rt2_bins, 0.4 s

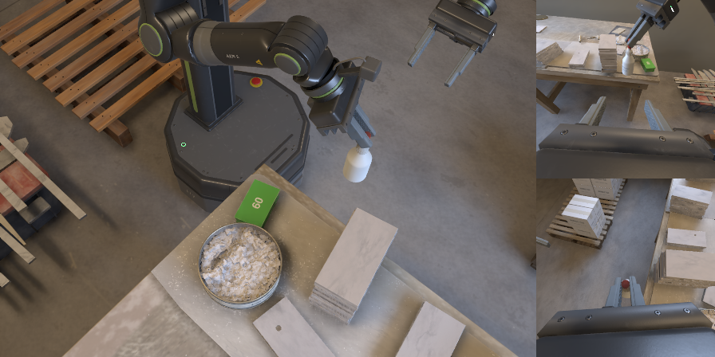R 578 -243 1008, 57 23 -79, 37 -93 -1, 13. L 576 -27 991, 3 -85 -52, -100 -3 -1, 68. Camera 768 -708 1698, -33 37 -87, 75 66 0

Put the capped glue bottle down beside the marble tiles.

0 127 55 117 129 129 83 254 128 128 129 128 128 128 96
